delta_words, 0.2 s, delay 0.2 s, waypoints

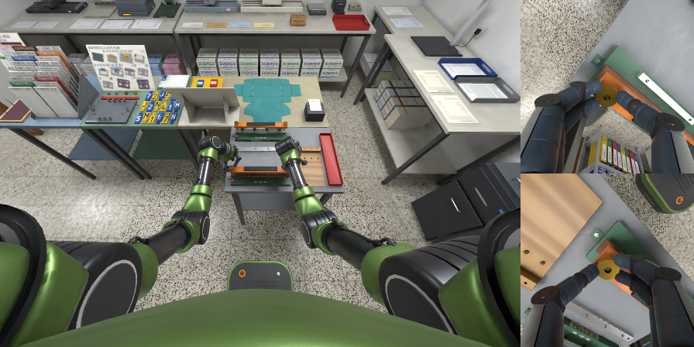R 154 835 523, 0 100 -2, -67 -2 -74, 17, tips 0 -18 145, 12 16 146, -12 16 146. L -150 835 524, -1 100 -2, 83 2 56, 17, tips 0 19 145, 12 -15 146, -12 -16 146. Base. Camera 961, 0 87 50, 100 0 0

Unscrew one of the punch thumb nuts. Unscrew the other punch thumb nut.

R away 1 tipaway 1 ccw 34 close 15t500515494i500489496m500492497 L up 1 away 1 tipaway 1 ccw 34 close 14t500485494i500511496m500510496 B500500500
